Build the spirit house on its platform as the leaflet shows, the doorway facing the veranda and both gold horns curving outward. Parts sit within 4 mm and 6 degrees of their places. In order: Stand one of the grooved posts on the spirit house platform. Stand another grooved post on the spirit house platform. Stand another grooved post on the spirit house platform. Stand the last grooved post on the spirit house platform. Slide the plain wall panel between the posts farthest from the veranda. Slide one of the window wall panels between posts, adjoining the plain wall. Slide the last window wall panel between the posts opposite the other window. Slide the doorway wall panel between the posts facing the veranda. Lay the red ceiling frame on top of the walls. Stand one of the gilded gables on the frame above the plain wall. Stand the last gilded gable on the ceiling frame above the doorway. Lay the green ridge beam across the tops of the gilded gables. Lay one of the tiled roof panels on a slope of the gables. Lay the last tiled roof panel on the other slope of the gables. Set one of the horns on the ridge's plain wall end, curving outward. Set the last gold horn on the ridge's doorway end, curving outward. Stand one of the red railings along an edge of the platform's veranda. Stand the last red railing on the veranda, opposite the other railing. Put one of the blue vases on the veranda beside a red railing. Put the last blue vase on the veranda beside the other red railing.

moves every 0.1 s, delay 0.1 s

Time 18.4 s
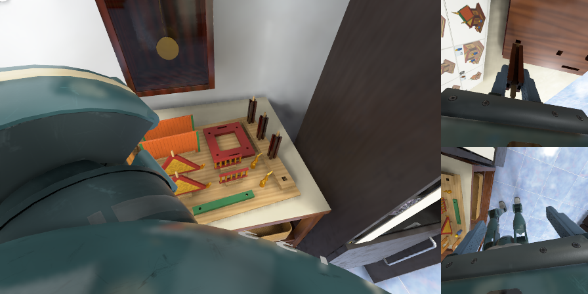C549 R596550259500600500566500425110e613506187 L338626345476597492529500404023e392543295 E549549

L501506499
L500505499
L500506500
L500506500
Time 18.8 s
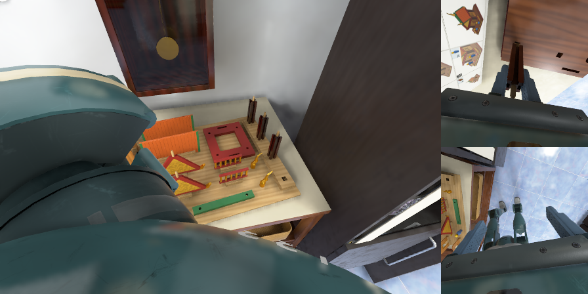C549 R596550259500600500566500425110e613506187 L338629345476597492529499404023e392544295 E549549

L500506500
L500505500
L500505500
L500506500
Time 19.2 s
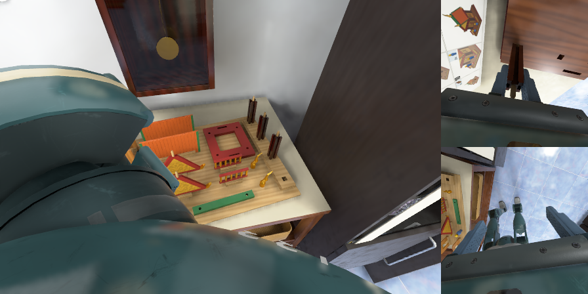C549 R596550259500600500566500425110e613506187 L338631345476597492529499404023e393546296 E549549

L500506500
L500506500
L500504500
L500502500
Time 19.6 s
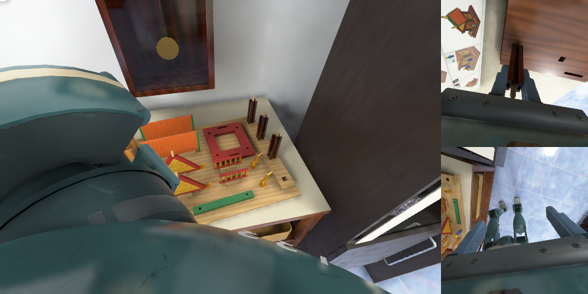C549 R596550259500600500566500425110e613506187 L338634344476597492529499404023e393548296 E549549

hold
hold
L500500500500500500514
hold
hold
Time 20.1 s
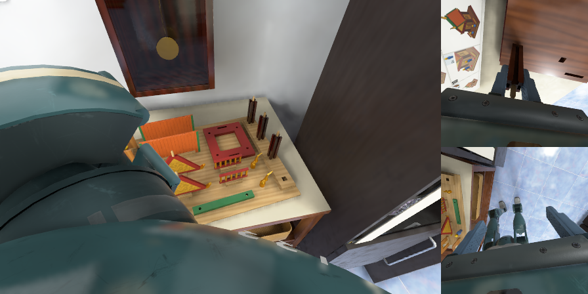C549 R596550259500600500566500425110e613506187 L338634344476597492529499404032e393548296 E549549

hold
L502495500
L504486501e498491492
L506477502
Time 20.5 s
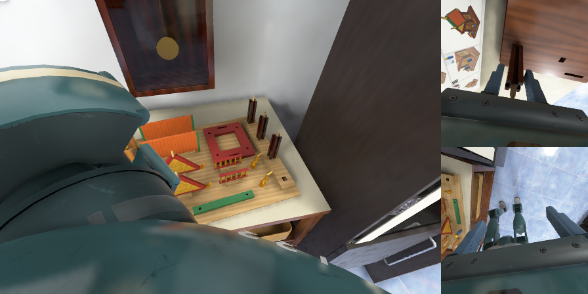C549 R596550259500600500566500425110e613506187 L339633345476597492529499404037e392546295 E549549

L507471502
L508473502500500499500
L509481502
L514489502500500499508
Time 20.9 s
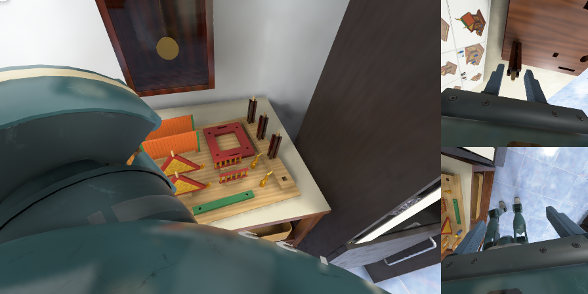C549 R596550259500600500566500425110e613506187 L342622346476597492529499404037e391538292 E549549

L522495503
L532498504501500499500
L542499505501500498500e499490493
L552499506e500489494
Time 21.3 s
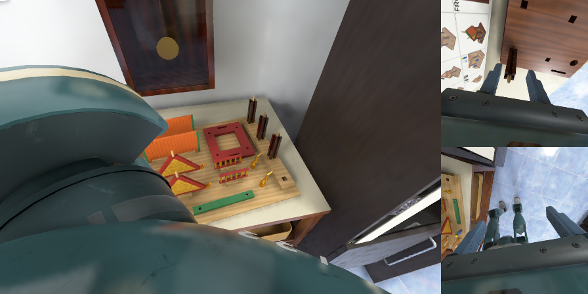C549 R596549259500600500566500425110e613506187 L352619347477597493529500404045e391533289 E549549

L561499507500500497500e501488497
L566499508501500497500e501490501
L569499509501500497500e502492506
L570499509500500497500e503494512
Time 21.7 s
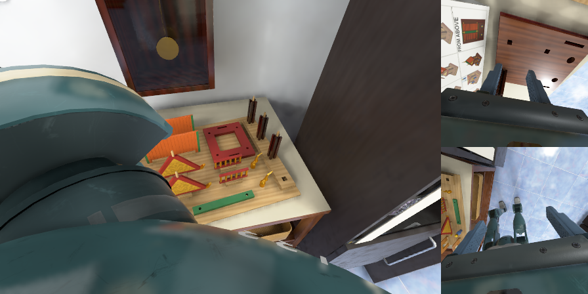C549 R596550259500600500566500425110e613507187 L378619350480598494529500404045e392529289 E549549

L570499508500500497500e503499515
L570498508501500497500e504502520
L570498509501500497500e504504522
L570498509500500497500e506507528
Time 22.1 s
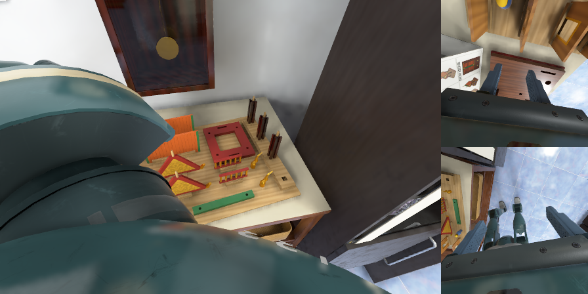C549 R596549259500600500566500425110e613506187 L407618354483599495529500404045e393528297 E549549

L570499509500499497500e508509532
L570499508501499497500e512510536
L570498508501500497500e516511539
L570498508500500497500e520514542
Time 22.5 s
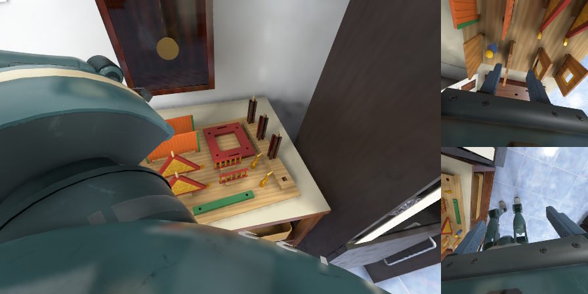C549 R596550259500600500566500424110e613507187 L436617357487599496529500404045e398533312 E549549

L569498508500500497500
L570498508501500497500
L570498508501500497500
L570498508501500497500
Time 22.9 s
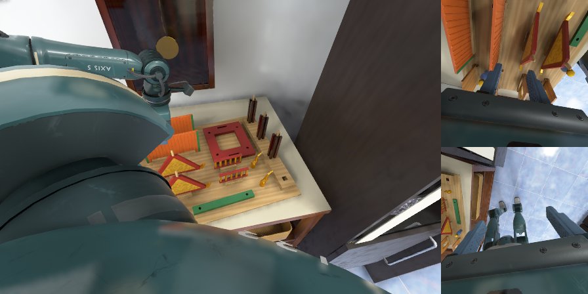C549 R596549259500600500566500425110e613506187 L465616361491600497529500404045e411538330 E549549

L570498508501500497500
L569497508501500497500e548511537
L570497508501500497500e552508533
L570498508501500497500e557507529
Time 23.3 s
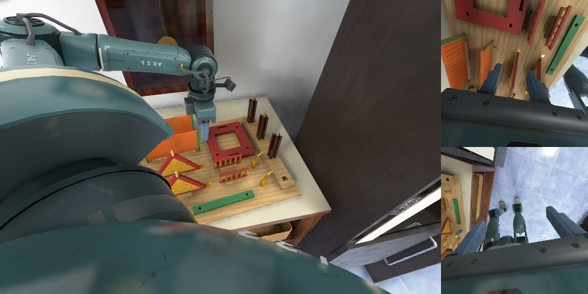C549 R596549259500600500566500425110e613506187 L494615364494600498529500404045e431544346 E549549

L569498508
L567498508501500498500
L563498507501500497500
L557498506501500497500
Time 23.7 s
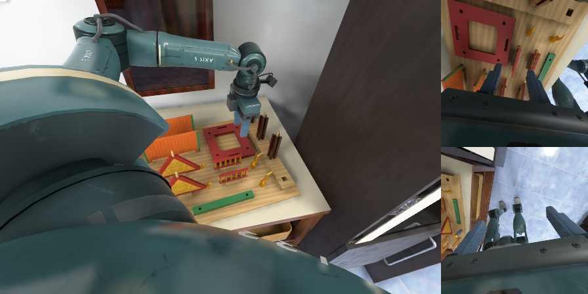C549 R596550259500600500566500425110e613506187 L522615368497600499529500404045e455547354 E549549

L549498506501500497500
L541498505
L532499504
L522503503501500499500
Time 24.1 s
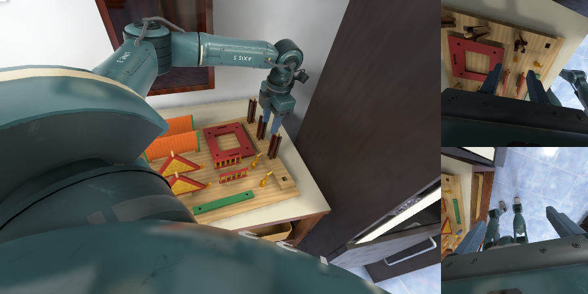C549 R596550259500600500566500425110e613506187 L542614370500600500530500404045e472548355 E549549

L511509502
L503510501
hold
L500501500
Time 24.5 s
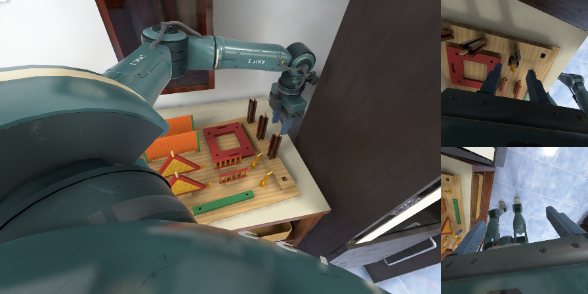C549 R596550259500600500566500425110e613506187 L546617371500600500530500404045e475550354 E549549

hold
hold
L501507501
L502515502499500500500
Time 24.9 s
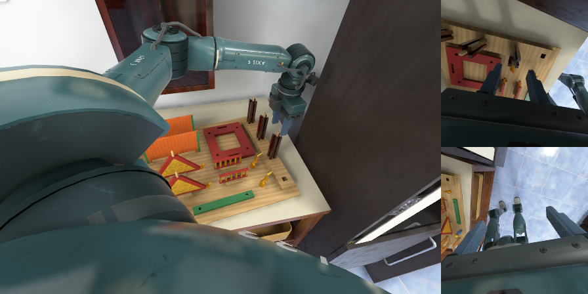C549 R596550259500600500566500425110e613506187 L547618371500600500530500405045e475550354 E549549

L502523502
L502526501
L501527500
L500524500
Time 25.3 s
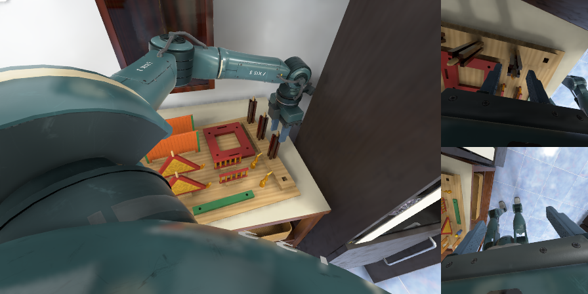C549 R596550259500600500566500425110e613506187 L547628372500600499530499404045e478555353 E549549

L500520500
L500515500500500500460
L500510499500500500460
L500504500501500500460
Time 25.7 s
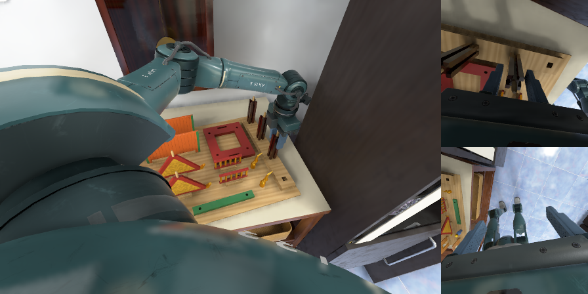C549 R596550259500600500566500425110e613506187 L547635371500600499530499404031e479558353 E549549

hold
L500500500
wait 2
L500493501
L500484501e496490502
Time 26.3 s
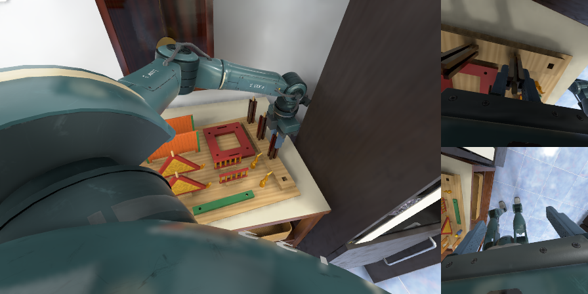C549 R596550259500600500566500425110e613506187 L547635371500600500530500404024e478557353 E549549

L499473500e495485504
L497467499
L492461499
L486457499499500500500
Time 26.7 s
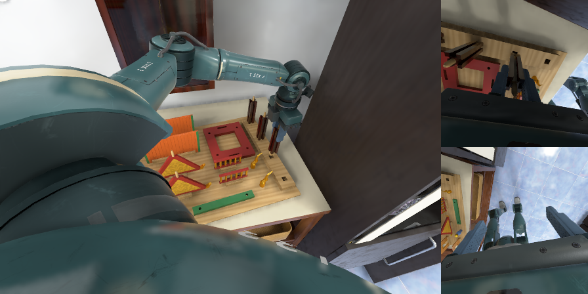C549 R596550259500600500566500424110e613506187 L546623371500600500530500404023e475551354 E549549

L476457498
L468462497
L460467497
L454472496
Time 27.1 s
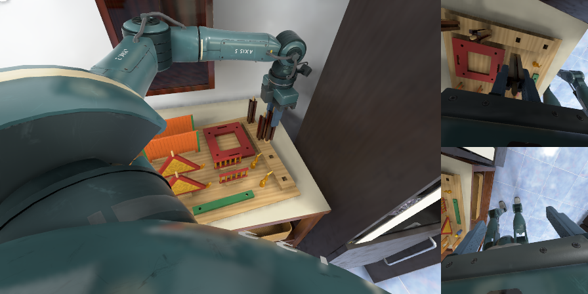C549 R596549259500600500566500425110e613506187 L536606370501600500530500404023e460544355 E549549

L447478495
L440483495
L435488495
L433492494
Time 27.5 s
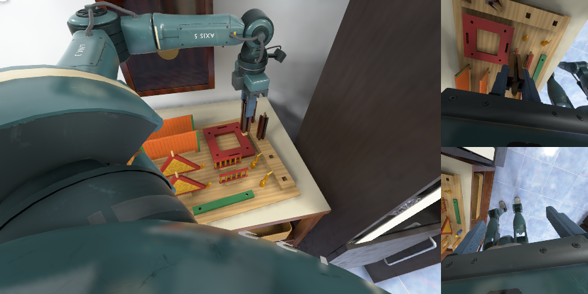C549 R596550259500600500566500425110e613506187 L513598368501600500530500405023e437541349 E549549

L432497493
L431499494
L431500494
L432500494e453497454
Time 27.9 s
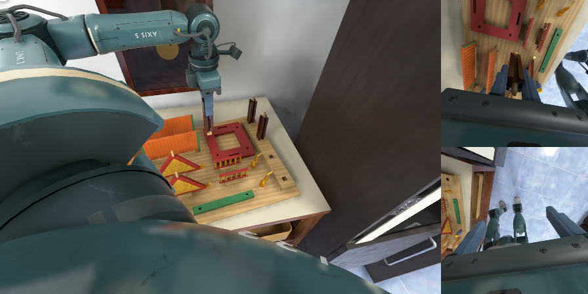C549 R596549259500600500566500425110e613506187 L485596365501600500530500404023e414539333 E549549

L432501494e458499451
L432501494e463501448
L432501494
L432500493
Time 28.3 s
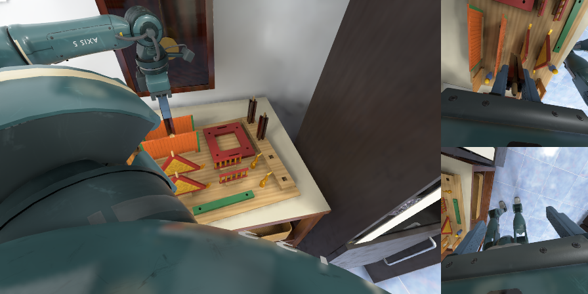C549 R596550259500600500566500425110e613506187 L457596363501600500530499404023e398539312 E549549

L432500493
L432500494e485499454
L432501494e490502461
L433502494500501501500e493501465
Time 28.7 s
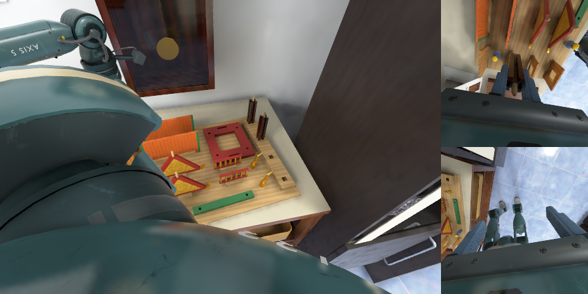C549 R596550259500600500566500425110e613506187 L428596360501600499530499405023e392539293 E549549

L433504494e495500470
L434507493e497503475
L437512494
L442518494
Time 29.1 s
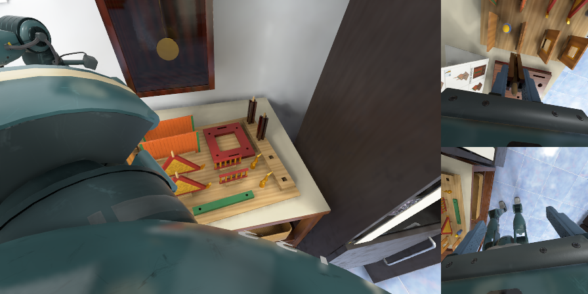C549 R596550259500600500566500425110e613507187 L401599357501600499529499404023e390540283 E549549

L448523495
Re500501500 L453528496e500512499
L458532497e501516502
L463534497
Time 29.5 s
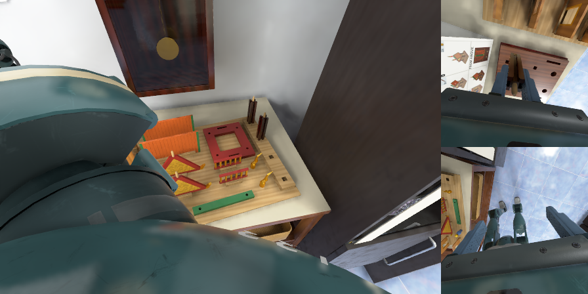C549 R596550259500600500566500425110e613506187 L379609354501600499529499404023e390544282 E549549

L471533498
L479531499501500501500
L490526500
L497521500
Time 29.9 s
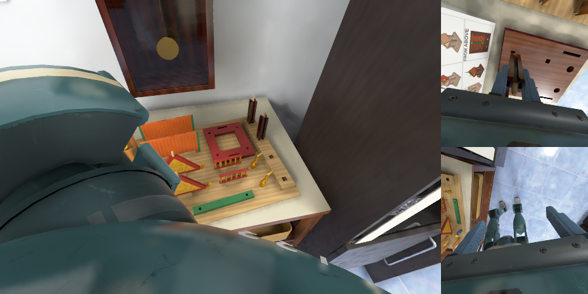C549 R596550259500600500566500425110e613506187 L368623353501600500529500404023e391549285 E549549

L500512500
hold
hold
hold
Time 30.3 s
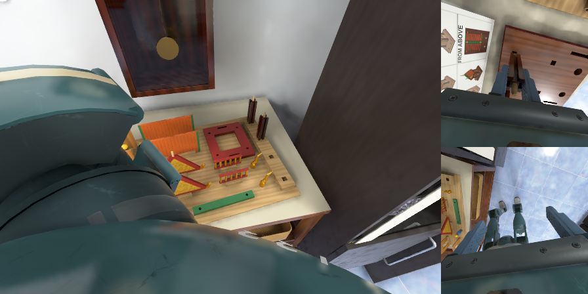C549 R596550259500600500566500425110e613506187 L368627353500600500529500404023e391550286 E549549

L500501501
L500503501
L501505501e501507501
L501506501
L500506500
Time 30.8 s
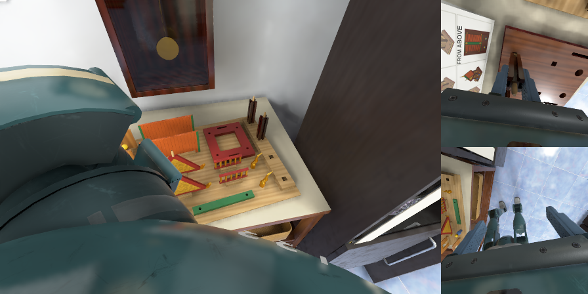C549 R596550259500600500566500425110e613506187 L368629354501600500529500404023e392552286 E549549

L500506500
L500506500
L500506500
L500506500
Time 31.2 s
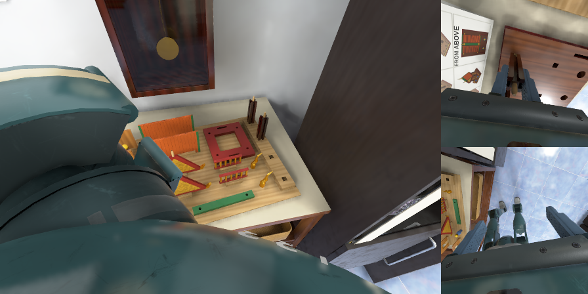C549 R596550259500600500566500425110e613506187 L368632354500600500529500404023e392554287 E549549

L500505500
L500505500
L500506500
L500506500
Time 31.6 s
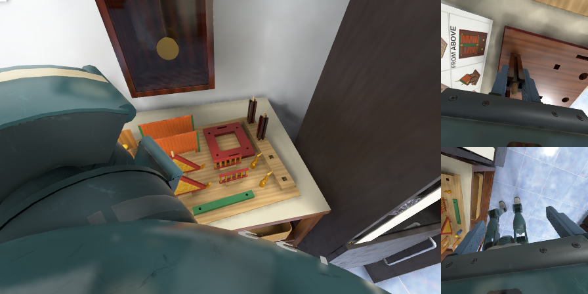C549 R596550259500600500566500425110e613506187 L368634354500600500529500404023e392555288 E549549

hold
hold
L500500500500501500514
hold
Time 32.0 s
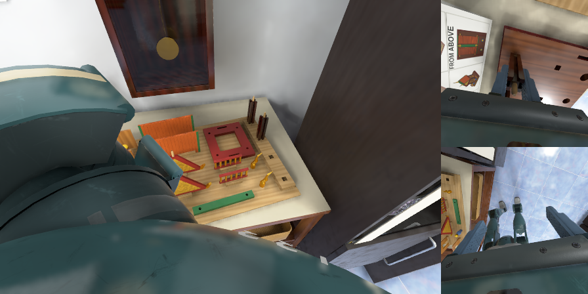C549 R596550259500600500566500425110e613506187 L368635354501600500528500404027e392555288 E549549

hold
hold
L500499500
L500491500
